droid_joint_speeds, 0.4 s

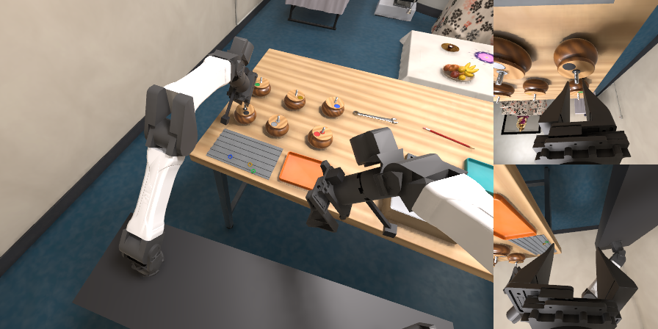R joints 33 -5 113 49 57 -34, 276 -71 981, -2 64 -77, -96 20 19, 75. L joints 7 49 49 44 91 4, 641 234 933, 60 -5 -80, 5 100 -2, 23. Camera 22 22 1495, 54 18 -83, 31 -95 0

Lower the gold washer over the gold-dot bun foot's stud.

[0.00, 0.00, 0.00, 0.00, 0.00, 0.00, 0.00, 0.17, -0.59, 0.87, -0.35, 0.10, 0.08, 0.69]
